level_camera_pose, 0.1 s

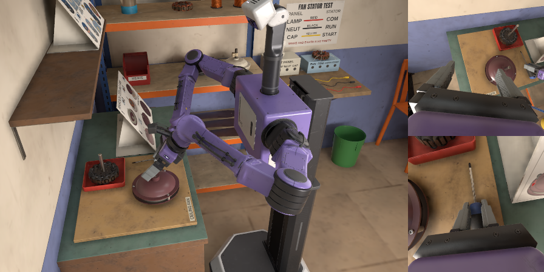R -223 953 1279, -54 84 -10, -17 0 98, 27. L -173 698 890, -63 77 15, 23 0 97, 94. Base. Camera 988, -1 55 84, 100 1 0
R444738570446584490483500598027 L457674473437577515523500597094 B500500500

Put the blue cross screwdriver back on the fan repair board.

R444738570446584490483500598052
